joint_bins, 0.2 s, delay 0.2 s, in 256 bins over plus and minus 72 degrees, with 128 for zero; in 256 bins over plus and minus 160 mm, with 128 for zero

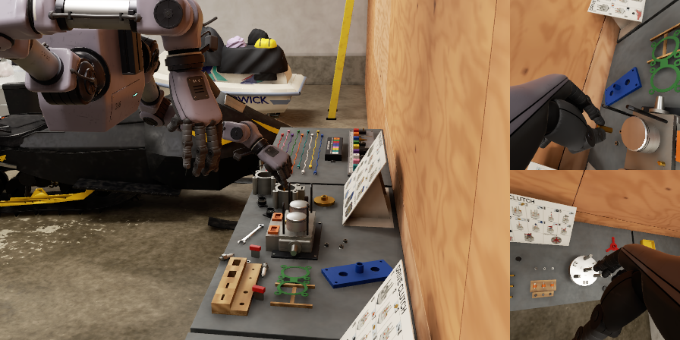R joints 1 118 97 -71 82 -137, 377 -456 1452, -40 23 -89, 71 -54 -46, 96, tips 15 -12 123, 26 105 124, 5 106 125, -16 106 122, -40 102 103. L joints -19 46 105 57 -32 -47, 441 448 1039, 37 18 -91, -71 69 -15, 0, tips 15 -39 124, 21 -55 125, 5 -45 63, -12 -43 56, -28 -40 51. Torso joints 698. Base. Camera 651 -1412 1753, -16 93 -33, 99 16 -2

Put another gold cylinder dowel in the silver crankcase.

128 128 128 128 128 128 255 128 128 128 128 128 128 128 128 128 128 128 128 128 128 128 139 119 106 144 123 98 0 128 128 128 128 128 128 128 128 128 128 128 128 128 128 128 128 128 128 128
